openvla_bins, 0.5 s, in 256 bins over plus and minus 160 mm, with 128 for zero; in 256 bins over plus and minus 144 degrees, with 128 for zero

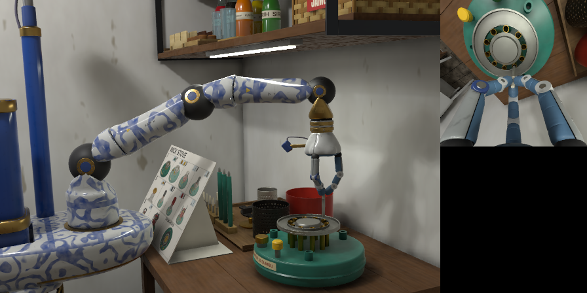R 266 111 1274, 5 100 8, 63 -10 77, 3, tips 0 -11 146, 8 4 146, -8 4 146. Base. Camera 500, -3 -99 -14

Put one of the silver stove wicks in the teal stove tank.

128 153 131 128 128 128 0 128 128 128 128 128 128 128 128 128 128 128 128
